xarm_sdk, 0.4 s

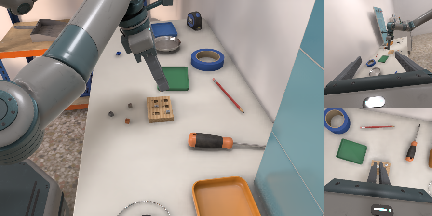R 726 -55 76, 33 -1 -94, 0 -100 0, 9. L 599 418 262, 45 -88 -14, -89 -43 -18, 128. Camera 660 -626 473, 8 76 -64, 99 -12 -2
right.set_servo_cartesian([726.0, -54.8, 76.2, 179.7, -19.5, -0.2])
right.set_gripper_position(60)
left.set_servo_cartesian([598.8, 417.8, 262.0, -128.1, -76.8, -115.4])
left.set_gripper_position(850)

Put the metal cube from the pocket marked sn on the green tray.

right.set_servo_cartesian([767.3, 46.9, 64.1, 180.1, -20.6, 3.1])
right.set_gripper_position(48)
left.set_servo_cartesian([598.9, 417.7, 262.0, -127.9, -76.7, -115.7])
